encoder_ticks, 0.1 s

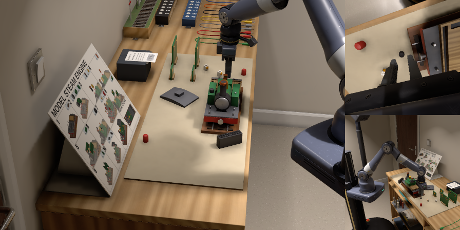R joints -10 50 71 0 60 141, 582 93 910, -1 0 -100, -75 66 1, 25. Torso joints 517. Base. Camera -872 1251 1904, 71 -45 -54, -53 -85 0
1934,2611,2858,2049,2726,3653,25,517,0,0,2048

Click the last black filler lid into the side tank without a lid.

1937,2636,2862,2047,2694,3652,25,517,0,0,2048
